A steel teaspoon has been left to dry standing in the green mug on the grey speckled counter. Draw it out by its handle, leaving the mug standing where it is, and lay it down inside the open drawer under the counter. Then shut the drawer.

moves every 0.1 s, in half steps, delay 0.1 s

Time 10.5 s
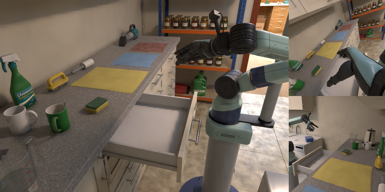C529 R529563441415551509512503599096t515488623i521606624m504606625r487607622l472604602e662566424

hold
Rm500498500
Ri498500500m500481499r500489501l500498501
Ri496500500m500456485r500458494l502476507
Ri495500500m502445462r502437467l506446496
Rm502459456r503449447l507439468
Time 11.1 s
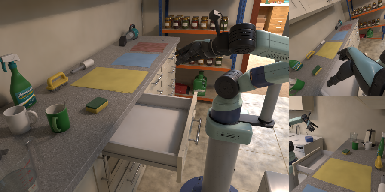C529 R529563441415551509512503599085t515488623i518605624m504572617r487577620l473589608e662566424

Ri498500500m502483469r502477457l505462455
Rl501490466
Rm500499494r500500496l500501484
Rt500501500i500499500m500500496r500501495
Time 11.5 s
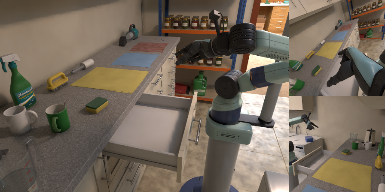C529 R529563441415551509512503599071t515488623i516605624m506544578r490539571l478539565e662566424

R487502501503498496500t500512501i500489501m500500497l501500496
R465504499508494493500t500514501i500488501
R439508497511488487500t500515501i500485501
R418510498516484484500t500513500i500486500
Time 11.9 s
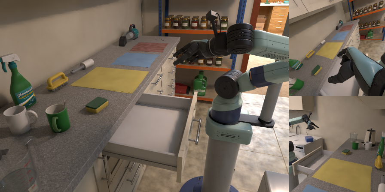C529 R525564440416554509510499600051t515502624i516592625m506544575r490540566l479539559e658563423

R402512497519480480500t500513500i500487500
R386514497521476479500t500513500i500488500
R375516499521472481500t500512500i500490500
R368518498521468481500t500505500i500494500m500500499e397430500
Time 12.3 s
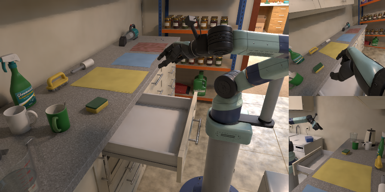C529 R507566440422562505497488599027t515517624i516576625m506544575r490540566l479539559e644552420

R367520499523464485500t501520496i502479495m500500497r500500497l500500498e397436505
R366520497523462487500t500501500i500497500m500499500r501500500l500499500e397440512
R370520497521458493500t501517496i501483496m500500499r500500499l500500499e401450512
R373518498519456496500t499492501i498510502m500500502r500500501l500500501
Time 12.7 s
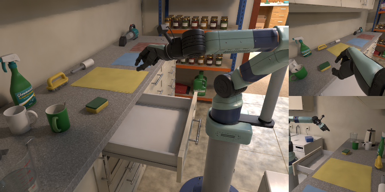C529 R485570439427569498475476594010t516528623i516564624m506543573r491540565l479539559e627542421

R378518499516454500500
R383516499514454504500t499490502i499512502m500500501r500500501
R387516499512452505500t500496501
R393516501509452509500
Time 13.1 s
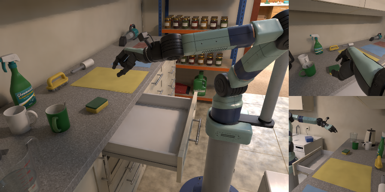C529 R465573438429569486452468582021t515522624i515572625m506544574r490540566l479539559e611536424

R395516501508452507500
R397518500507452508500
R403518499507454505500
R411518497506456503500
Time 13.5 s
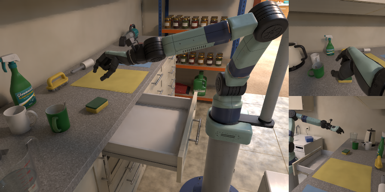C529 R450576438432568472435463567021t515521624i515572625m506543574r490540566l479539559e599531429

R421520494506458503500
R424524487504460503500e403478593
R430528482504460503500e406490582
R438532480504462503500e414500564
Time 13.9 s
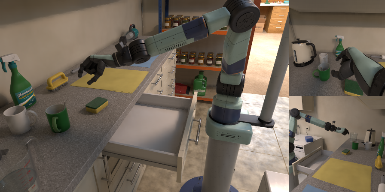C529 R437579436439569460422460548021t515521624i515572625m506543574r490540566l479539559e582526444

R450532480504466503500e425510542
R461532480503472501500e440516515
R470530480502478499500e453520494
R480526484502484499500e466520485
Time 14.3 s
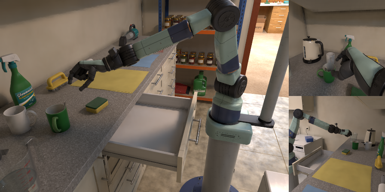C529 R428584432447569450415458532021t515521624i515572625m506543574r490540566l479539559e569527452

R487518489502488499500e477516483
R493510495e487510489
hold
hold
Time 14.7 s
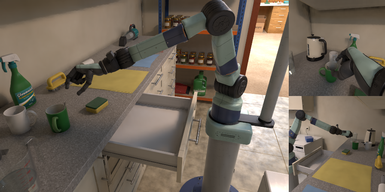C529 R426587430451570448413458526021t515521624i515572625m506543574r490540566l479539559e564530450

hold
R492510493501498502500t500506500i500494500e489512481
R483522486i500489500e480524461
R472536474t500506500e469540441
R469542469500498500500t500505500i500495500e466548434
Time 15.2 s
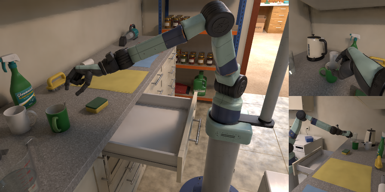C529 R425589429451570447413458525015t515525624i515567625m506543574r490540566l479539559e563531447

R468542467t500504500i500498500e466552434
R473538472t500501500e472552438
R478530478t501504499i501494499m500500499r500500499l500500499e478544448
R486522483t500501500i500499500m500500501r499500500l501500500e485534460
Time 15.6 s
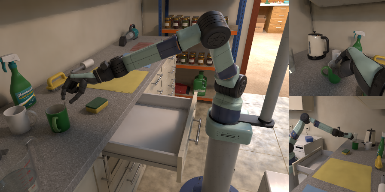C529 R420596424452570447413458524007t515530624i515562625m506543574r490540566l479539559e558539437

Rt500504499i500497499m500500499r500500499e492520477
R497504495t499500500i499503500m500500501r500500501l500500501
hold
Rt500503501i500498501
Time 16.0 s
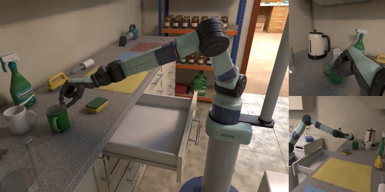C529 R418598422452570447413458524003t515533624i516559625m506543574r490540566l479539559e556543431

Ri500497501
Rt500504500i500496500
Rt500506500i501494500
Ri501494500
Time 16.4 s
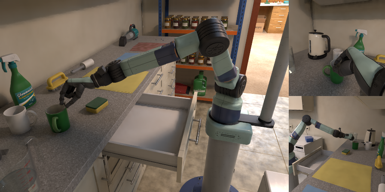C529 R418598422452570447413458524000t515535625i516558626m506543575r490540566l478539560e556544431

Rt500505500i501494500
Rt500502499i500497499
Rt501506498i501493498m500500498r500500499l501500499
Rt501510496i502490496m500500497r500500497l501500497
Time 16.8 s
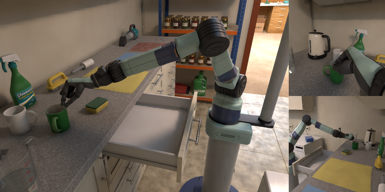C529 R418598422452570447413458524000t515539625i516553626m506543575r490540566l478539560e556543431

Rt501512495i502488495m500500497
Rm500500497r500500497l501500497
Rt501512496i502488496m500500497r500500497l501500497
Rm500500497r500500497
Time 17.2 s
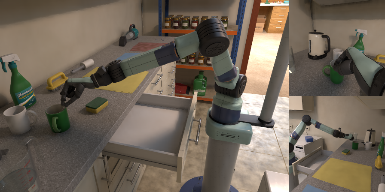C529 R418598422452570447413458524000t515540624i516553625m506544571r490540563l479539556e556544431

R500494500m500500497r500500497l500500498
R500480500i502487495m500500497r500500497l500500498e505502493
R500462500e509498495
R499444498m500500497r500501498l500501498e513492499
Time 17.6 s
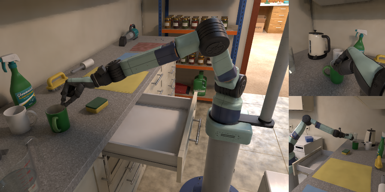C529 R418597422452570447413458524000t515540624i518552626m506544567r490540559l479539553e557543431

R500428500e517488502
R500412500e519482510
R500406500t503512496m500501498r499501499l500501499
R500406500
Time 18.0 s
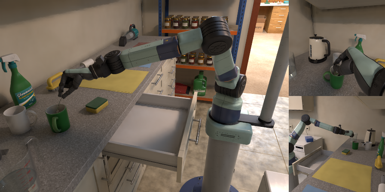C529 R418585422452570447413458524000t515540624i518552626m506544564r490540558l479540552e560541432

R500418500
R500430500r500501499l500501499
R500450500
hold
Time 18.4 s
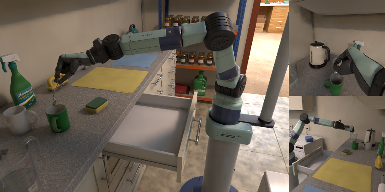C529 R418571422452570447413458524000t515540624i518552626m506545563r490542557l478542551e562539434

Rr500502499
R500498500
hold
hold
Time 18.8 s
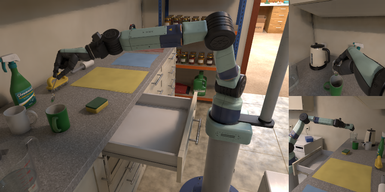C529 R418569422452570447413458524000t515540624i518552626m506545563r490543556l478542550e562539433

R514506508504504503500
R530510517509510504500
R550516527515518506500
R561518535519524505500e575472495
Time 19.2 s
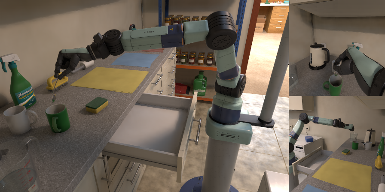C529 R420569423450570449414456525000t515540624i518552626m506545563r490543556l478542550e564538433

R574524541524530505500
R584528547527532508500e594482479
R591530548530536508500e597488478
R593532551530536508500e594486488
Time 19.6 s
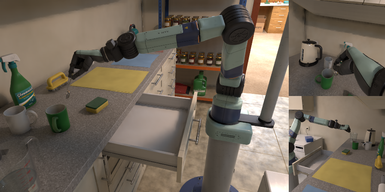C529 R431573430441573466420450532000t515540624i518552626m506545563r490543556l478542550e577533432

R594536553532538507500t504512496e589498478
R593538556532538507500e581510468
R591544552534534504500e574512472
R588544551534530499500
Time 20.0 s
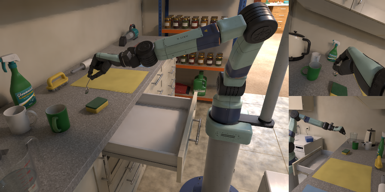C529 R448579441432573496431439539000t516540624i518552626m506545563r490543556l478542550e596534426

R583546550535524489500
R580548549538520481500
R577552548538516474500
R577556547539514471500
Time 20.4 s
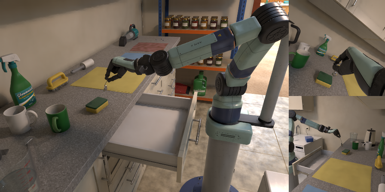C529 R460585449435574517434434536000t516540624i518552626m506545563r490543556l478542550e602532429

R573560544538514470500e518480536
R570562543539514471500e513488523
R569566542539514471500
R566570541537514472500
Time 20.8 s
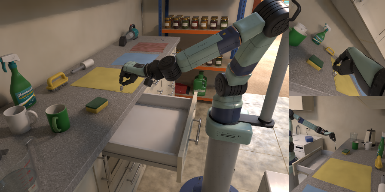C529 R475597459452577541425439527000t516540624i518552626m506545563r490543556l478542550e607529435

R564578540533512470500
R561586539528512468500
R555600538521510463500e474512478
R547614531515508462500e457516472
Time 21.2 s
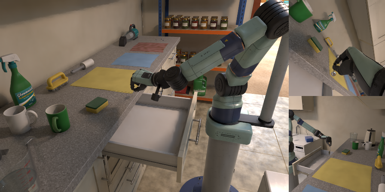C529 R486610466468575558417448522000t517540624i518552626m506545563r490543556l478542550e605531430

R531626522512506459500e435524461
R518632513510506460500e420538446
R508636507508506461500e415558431
R505636504505504468500e417570425
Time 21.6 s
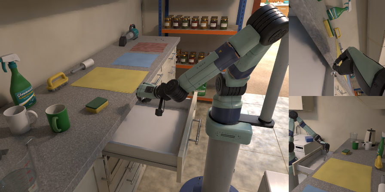C529 R492628470485575565409464522000t517540624i518552626m506545563r490543556l478542550e597535425

R501626502503502477500e429580423
R501614502e446584427
R500594500e461580435
R500578500e472572447
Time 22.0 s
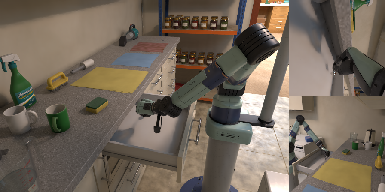C529 R493652471498574567405477522000t517540624i518552626m506545563r490543556l478542550e583551409

R499556498498500501500
R500540500t502509497i500491496
R500522500t501503499i500497499
Rt500499500i500501500
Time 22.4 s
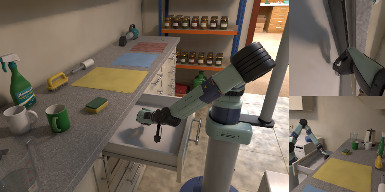C529 R493661471498574567405477523000t516540624i518552626m506545563r490543556l478542550e581558404

Rt501497500i501503500
Rt500495500i500504500
Rt500492500i499509499m500499505r500498504l500498504
Rt499494500i499507500m500498505l500499503
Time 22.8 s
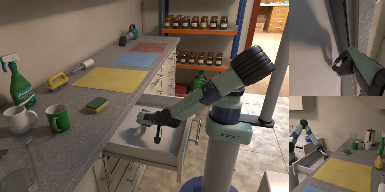C529 R493662471498574567405477523000t517536624i517556626m506545563r490543556l478542550e581559403

Rt499498500i499504500m500499507r500498507l501498506
Ri499500500r500499504l501499502
Rm500501504l501498503
Rm500500502r500500502l501499503
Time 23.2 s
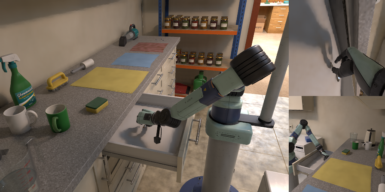C529 R493662471498574567405477523005t516532624i516562626m506543570r490541562l479539556e581559403

Rm500500502r500500502
Rm500500502r500500502
Rr500500502
Rl500501501
R500488500m500500501
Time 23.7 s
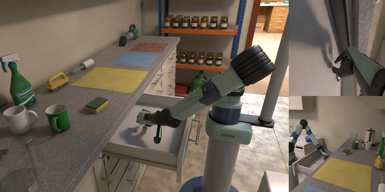C529 R493662471498574567405477523005t515532624i516561625m506543574r490541565l479538559e581559403

R502466499
R505438493495502503500
R514418481486508508500e540404572
R523400467476514514500e558386596
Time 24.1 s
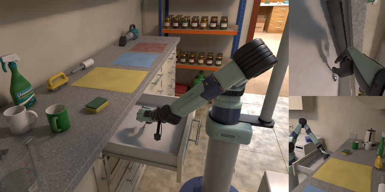C529 R493654470498576565406476524005t515532624i516561625m506543574r490541566l479539560e585551409

R533390456469518518500e574378619
R541386447463520521500e584386629
R550392438462520522500e586402637
R559408426462520522500e581422631
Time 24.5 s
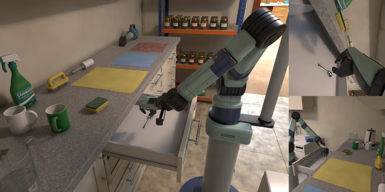C529 R498638462495586551411473537005t515532624i516561625m506543574r490541566l479539560e594536424

R569428415462520522500e569440619
R578450406462522522500e557460598
R583472398462522522500e547474575
R587490394462522522500e540486551
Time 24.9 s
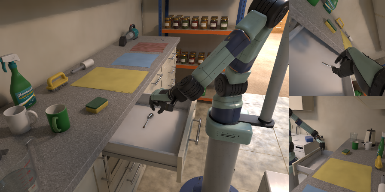C529 R510626447488594532420472553005t515532624i516561625m506543574r490541566l479539560e607524445

R589500393462522522500e536494532
R589504393462522522500e538500518
R589506393462520522500e539504508
R589506393462520522500e542508497
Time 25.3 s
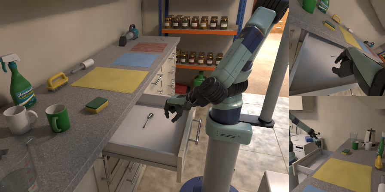C529 R524626429479597512431476568005t515532624i516561625m506543574r490541566l479539560e613522452

R589508393462520522500e547512490
R588514396462522522500e552518478
R586526397462520522500e573534459
R573552413462520522500e604558432
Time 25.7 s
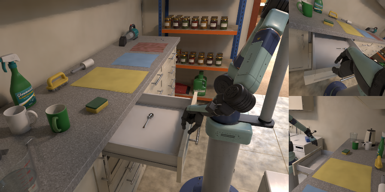C529 R540628409465593492444486581005t515532624i516561625m506543574r490541566l479539560e624525449

R552588441462520522500e632592408
R527616471464518518500e637620393
R509632492471514514500e622638390
R498628501482508508500e592638398
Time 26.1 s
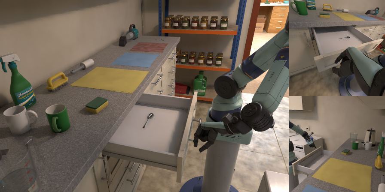C529 R547642401454586479453496588005t515532624i516561625m506543574r490541566l479539560e640537437

R489618504e561628408
R477592508e531604425
R464562513e503570441
R456532516500500500500e484536456
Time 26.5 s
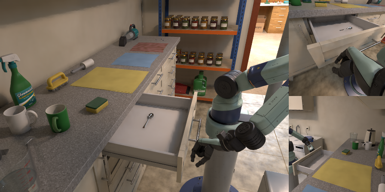C529 R544661401451584476455500589005t515532624i516561625m506543574r490541566l479539560e654560421

R456514516
R456504516
R451500518499500503500
R435500523i499503501
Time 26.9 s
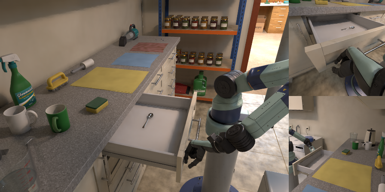C529 R537664404451584476456500590003t515532624i516558625m506543574r490541566l479539560e651564414

R419500527497498504500i499504501
R406500532497498504500i499505501
R392500536497498504500i499506501
R381500541498500505500e395506447
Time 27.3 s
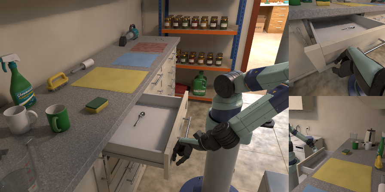C529 R522664409449582474455500589003t515532624i516558625m506543574r490541566l479539560e639566406

R375500543497500506500i499507501
R371500545497500506500
R371500545497500506500i499507501
R371500545497500506500
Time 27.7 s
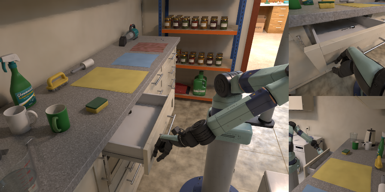C529 R501664415446580473455500589004t515532624i516559625m506543574r490541566l479539560e620568398

R372500546i499507502
R374500545497500506500i499507502
R380500544
R389500539498500505500i499507501
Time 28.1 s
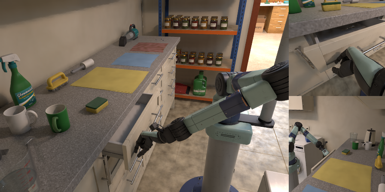C529 R483664421444578472455500589004t515532624i515561626m506543574r490541566l479539560e604569395

R403498536498500505500
R416498531
R431498525497500504500
R446498519
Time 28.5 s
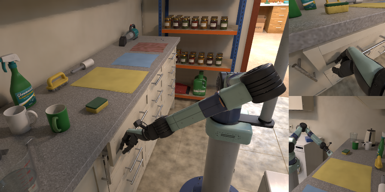C529 R467664427442576471455500589005t515532624i515562625m506543574r490541566l479539560e587571395

R461498513
R471498509
R479498507
R482500508i499504501
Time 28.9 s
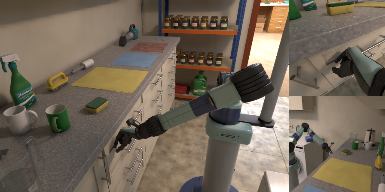C529 R461664429442576471455500589006t515532624i515564626m506543575r490541566l479539560e580571396

R484500504
R488500502i501497499
Ri501496499
hold
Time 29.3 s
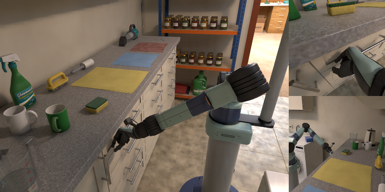C529 R459664430442576471455500589005t515532624i515563626m506543574r490541566l479539560e577571397

Ri500499500
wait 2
R513494495t499488500i499514500
R531486490t500485500i500521500
R552478482i500522499
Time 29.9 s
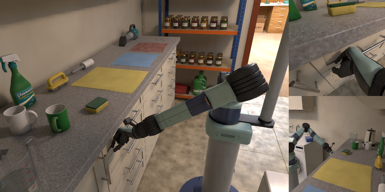C529 R458663430442576471455500589007t515530624i515562625m506543574r490541566l479539560e577571397

R565472477i500512499
R575468474i500499500
R581466473t500499500i500495501e595472502
R579466474e593474507
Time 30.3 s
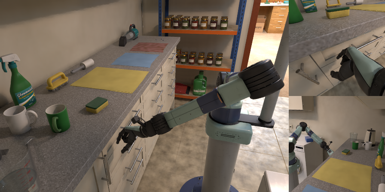C529 R468659427442576471455500589030t515518624i515582625m506543574r490541566l479539560e588568396

R571470476e586478509
R558476481e570482511
R546480484e556488510
R528488489e535492506
